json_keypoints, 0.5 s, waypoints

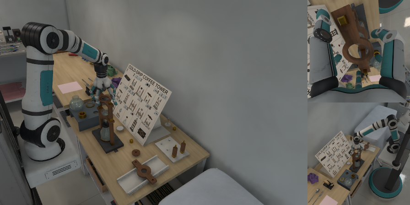R 437 268 339, 1 0 -100, -32 95 0, 155, tips 0 -101 142, 57 -19 147, 35 48 147, -57 78 144, -58 -19 147. Base. Camera 35 -762 1012, 51 67 -54, 82 -57 6
{"arm": {"points": [436.2, 268.0, 459.3, 465.7, 185.3, 339.6, 409.1, 350.7, 339.0], "thumb": [0.0, -100.9, 142.2], "index": [56.6, -18.6, 147.1], "middle": [34.6, 47.9, 147.4], "ring": [-56.9, 77.7, 143.7], "little": [-58.2, -19.2, 147.4]}, "base": [0.0, 0.0, 0.000]}

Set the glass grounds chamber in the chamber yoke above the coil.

{"arm": {"points": [437.1, 267.9, 481.0, 465.4, 185.2, 360.7, 408.5, 351.6, 361.4], "thumb": [0.0, -99.3, 143.2], "index": [57.5, -18.6, 146.8], "middle": [35.9, 49.2, 146.9], "ring": [-57.0, 77.6, 143.7], "little": [-57.9, -19.2, 146.5]}, "base": [0.3, -0.1, 0.000]}
